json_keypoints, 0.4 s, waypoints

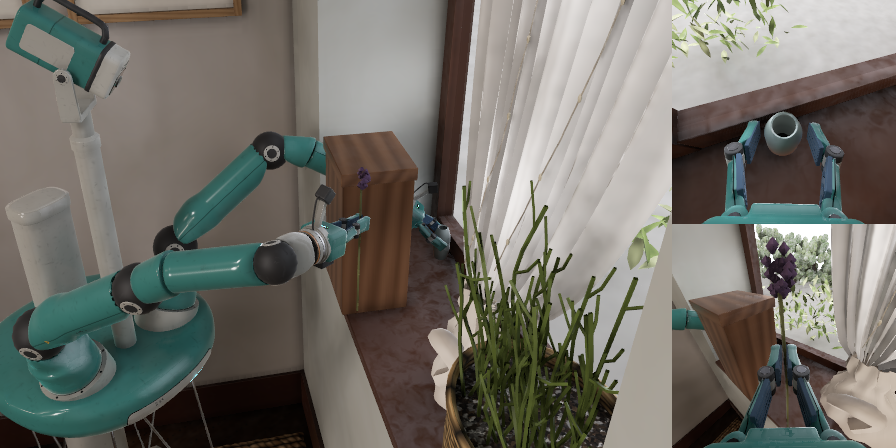R 618 156 362, 10 99 -14, 99 -10 0, 5. L 584 650 58, 70 31 -64, 40 -92 0, 60. Camera 1169 -795 1011, -46 73 -51, 84 54 0
{"right": {"points": [605.9, 37.3, 378.7, 605.4, 156.8, 362.0, 630.3, 154.3, 361.9]}, "left": {"points": [499.3, 613.0, 134.8, 599.8, 612.8, 57.9, 567.6, 686.3, 57.6]}}

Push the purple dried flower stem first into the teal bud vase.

{"right": {"points": [604.4, 37.1, 379.7, 606.3, 156.4, 363.0, 626.2, 154.4, 363.0]}, "left": {"points": [503.5, 614.7, 125.8, 603.2, 616.8, 49.1, 572.8, 686.2, 48.9]}}
